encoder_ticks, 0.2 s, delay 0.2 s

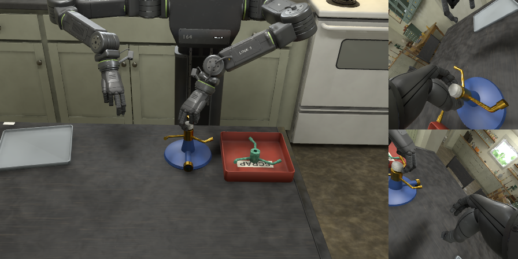R joints 95 77 -101 121 -112 52 -146, 485 -281 937, 0 0 -100, 95 31 0, 45, tips 12 10 105, 20 68 105, 5 69 106, -8 33 55, -18 32 50. L joints 101 17 -119 105 58 -40 65, 482 -56 876, -1 2 -100, -72 70 2, 33, tips 12 -17 105, 20 -62 105, 5 -62 105, -8 -34 52, -18 -33 48. Torso joints 681. Base. Camera 1593 -93 1608, -83 4 -56, 2 100 4
3127,2928,903,3430,773,2636,382,45,12,10,105,20,68,105,5,69,106,-8,33,55,-18,32,50,3202,2238,695,3247,2706,1593,2782,33,12,-17,105,20,-62,105,5,-62,105,-8,-34,52,-18,-33,48,681,0,0,2048

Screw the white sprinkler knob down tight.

3126,2929,902,3430,772,2634,382,46,13,10,105,19,69,105,5,69,105,-8,33,55,-18,32,50,3171,2087,746,3194,2715,1151,3378,21,12,-23,105,20,-56,105,5,-56,105,-8,-34,56,-17,-33,49,682,0,0,2048
